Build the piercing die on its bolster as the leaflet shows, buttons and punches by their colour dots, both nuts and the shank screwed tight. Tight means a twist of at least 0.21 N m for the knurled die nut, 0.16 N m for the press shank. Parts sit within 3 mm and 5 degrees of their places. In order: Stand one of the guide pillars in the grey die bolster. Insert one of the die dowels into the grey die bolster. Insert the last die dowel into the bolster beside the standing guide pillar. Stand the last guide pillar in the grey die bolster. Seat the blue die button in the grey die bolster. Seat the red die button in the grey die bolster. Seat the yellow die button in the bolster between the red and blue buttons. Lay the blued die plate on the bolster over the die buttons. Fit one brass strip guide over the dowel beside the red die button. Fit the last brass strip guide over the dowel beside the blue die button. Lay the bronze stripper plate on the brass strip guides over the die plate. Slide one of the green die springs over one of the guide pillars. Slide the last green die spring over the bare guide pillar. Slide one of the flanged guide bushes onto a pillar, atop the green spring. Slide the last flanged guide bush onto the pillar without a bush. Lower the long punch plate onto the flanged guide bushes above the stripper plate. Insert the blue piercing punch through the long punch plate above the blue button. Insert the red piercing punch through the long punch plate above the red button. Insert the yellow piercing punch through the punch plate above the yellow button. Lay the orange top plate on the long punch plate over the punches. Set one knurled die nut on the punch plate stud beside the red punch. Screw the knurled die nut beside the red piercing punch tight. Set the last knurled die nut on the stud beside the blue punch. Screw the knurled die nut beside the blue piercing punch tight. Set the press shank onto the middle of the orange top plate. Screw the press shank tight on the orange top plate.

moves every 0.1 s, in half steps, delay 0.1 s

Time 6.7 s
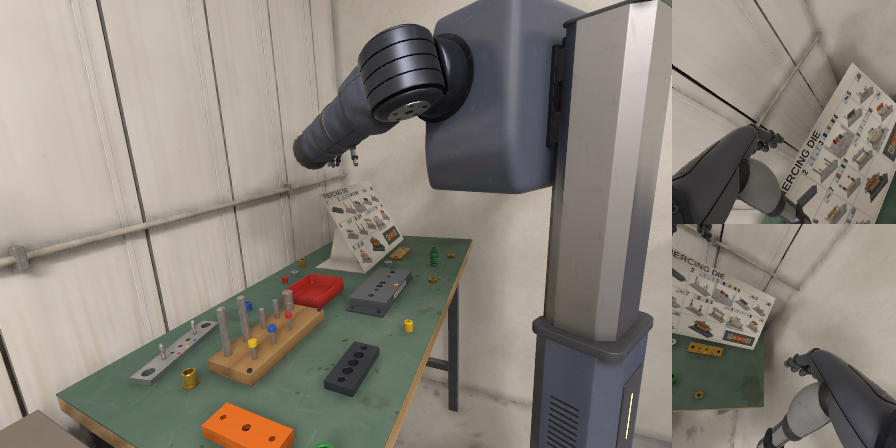C512 R616498529500600500443500582096t515488623i521606624m504606625r487607622l472604602e684435452 L502507524500600500557500418096t515512623i521394624m504394625r487393622l472396602e482496440

B500500514
R509500498 L510496500
hold
R504500499
hold
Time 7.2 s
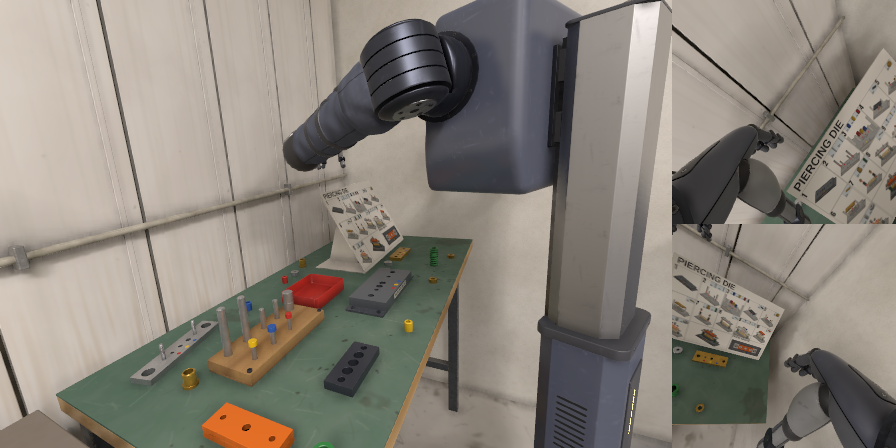C512 R608498531500600500438500579096t515488623i521606624m504606625r487607622l472604602e680435459 L493508520500600500561500421096t515512623i521394624m504394625r487393622l472396602e479496434

hold
hold
hold
hold
hold
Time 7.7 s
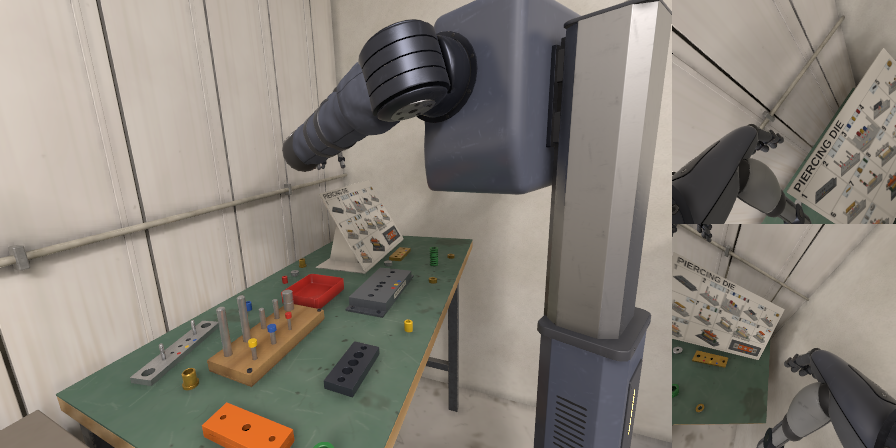C512 R607498531500600500438500579096t515488623i521606624m504606625r487607622l472604602e680435458 L493508520500600500561500421096t515512623i521394624m504394625r487393622l472396602e479496434

hold
Li499500500m500508500r500503501
Li497500500m500530494r500525500l501510505
Li495500500m501553474r501555484l504540505
Li495500500m502551453r502559458l507562483
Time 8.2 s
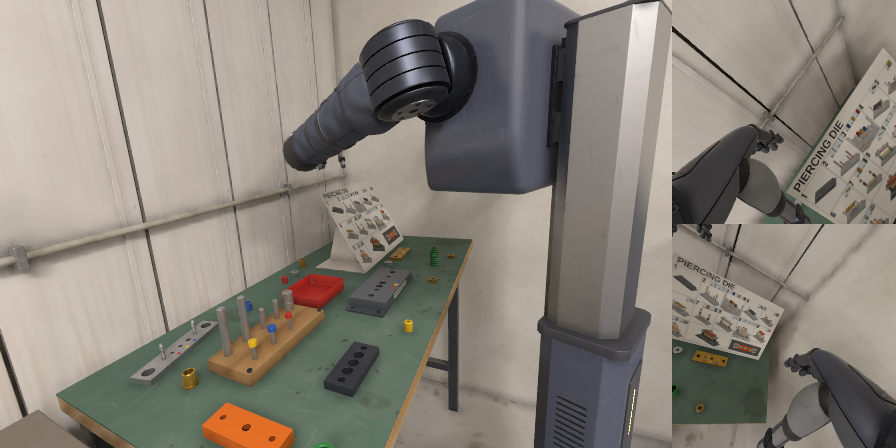C512 R607498531500600500438500579096t515488623i521606624m504606625r487607622l472604602e680435458 L493508520500600500561500421096t515512623i520394624m504405625r487400623l472398603e479496434

Lm502530457r502538446l506552457
Lr502513462l503524456
Ll500503473
Lr500500496l500500493
Lm500500499l501500498
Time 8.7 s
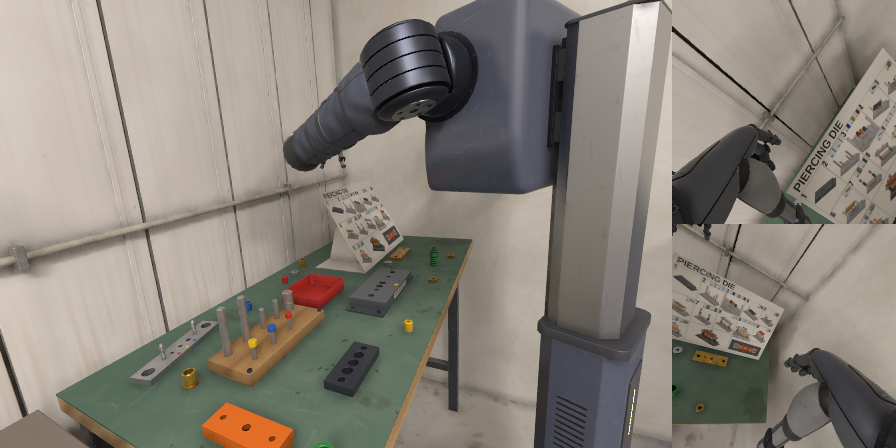C512 R607498531500600500438500579096t515488623i521606624m504606625r487607622l472604602e680435458 L493508520500600500561500421072t515512623i515395624m506456575r490460568l478462563e479496434

Ll501500498
Ll501500498
Ll500500499
Ll500499499
Lt500499500i500502501
L495500487500504500500t500491502i500515502e484502488
L485500466500512500500t500488501i500517501e457500471
L473506441500520500500t500485501i500513500e431504447
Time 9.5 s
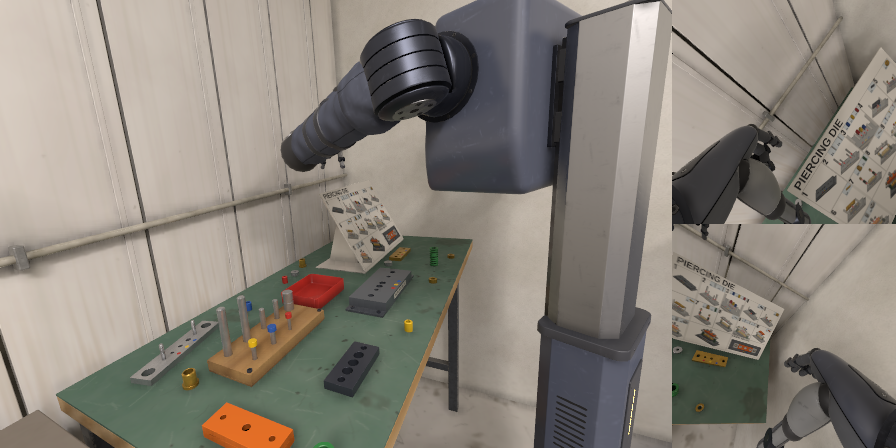C512 R608498531500600500438500579096t515488623i521606624m504606625r487607622l472604602e680435458 L493508518500600500560500420062t515507624i515404626m506456574r490460566l479461559e478496433

L465518421500528500500t500489500i500510500e423522427
L460530410500532498500t500489500i500513500e429540412
L459536404498534498500t500488500i500513500e435544401
L459538404498534500500t500489500i500512500
L459540404498536500500t500490500i500505500
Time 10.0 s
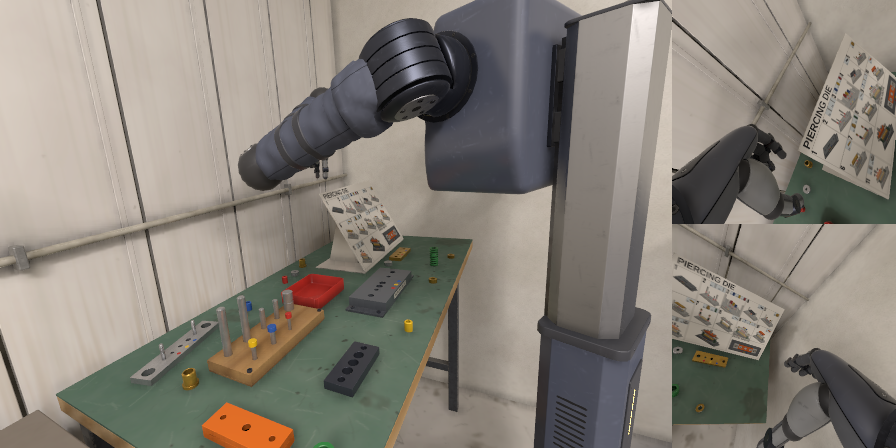C512 R607498531500600500438500579096t515488623i521606624m504606625r487607622l472604602e680435458 L483515496500600500536500407033t515488625i515424625m506456574r490460566l479461559e459503413

L459540402498536500500t500491500i500505500
L457538401500536500500t500497499i500506499
L457538403500536498500t501483496i502522494m500500498r500500498l500500498
L457540403498534498500t500498500i500503500m499500500r501500500l500501500
L459540404498534500500t501484497i502512497m500500498r500500498l500500499
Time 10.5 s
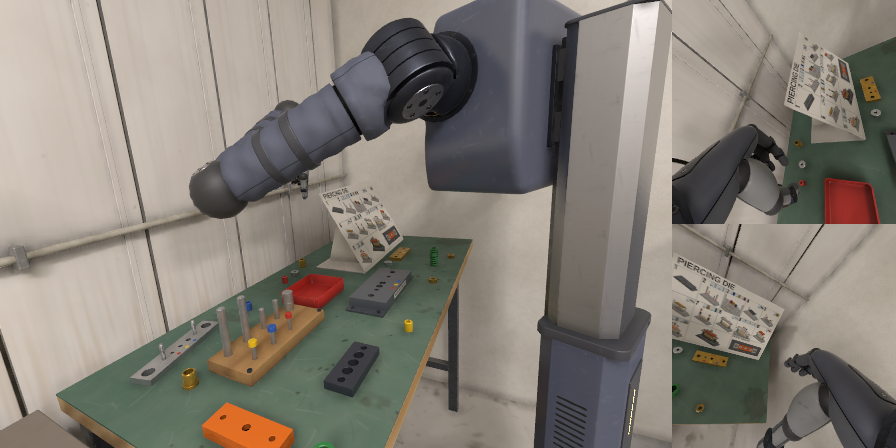C512 R607498531500600500438500579096t515488623i521606624m504606625r487607622l472604602e680435458 L472525469500600501503501400009t516472623i516441623m506456573r490460565l479461558e448510379

L461538404500536500500t500505502i499488503m500500501r500500501l500500501
L459538404500536498500
L459538404498534498500t499509502
L457538403498534500500
L456540405500534500500
